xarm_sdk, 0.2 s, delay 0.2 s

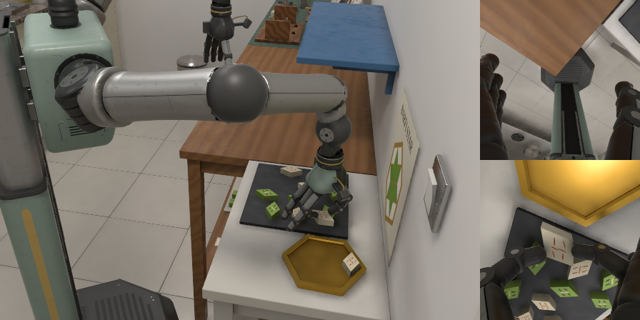R 548 -408 62, 1 -1 -100, -100 7 -1, 25, tips 0 -24 129, 23 94 137, 0 19 131, -23 88 140. L 473 107 272, 0 0 -100, 0 -100 0, 126, tips 0 76 145, 23 -74 147, 0 -74 147, -23 -74 147. Base. Camera 34 -1141 741, 32 79 -52, 93 -37 2
right.set_servo_cartesian([547.8, -408.3, 62.1, -179.5, -0.5, -93.8])
right.set_gripper_position(171)
right.move_thumb(0.0, -23.6, 129.0)
right.move_index(23.0, 93.7, 136.7)
right.move_middle(0.0, 19.5, 131.0)
right.move_ring(-23.0, 88.2, 139.8)
left.set_servo_cartesian([473.2, 107.5, 272.2, -179.9, 0.1, 0.0])
left.set_gripper_position(850)
left.move_thumb(0.0, 75.7, 144.9)
left.move_index(23.0, -74.0, 146.6)
left.move_middle(0.0, -74.0, 146.6)
left.move_ring(-23.0, -74.0, 146.6)
base.move(0.0, 0.0, 0.0)

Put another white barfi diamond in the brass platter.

right.set_servo_cartesian([554.0, -473.7, 54.1, -179.4, -1.2, -95.0])
right.set_gripper_position(74)
right.move_thumb(0.0, -20.7, 127.4)
right.move_index(23.0, 94.1, 135.4)
right.move_middle(0.0, 15.8, 128.9)
right.move_ring(-23.0, 88.1, 140.2)
left.set_servo_cartesian([473.1, 107.4, 272.2, -179.9, 0.1, 0.0])
base.move(0.0, -0.1, 0.0)
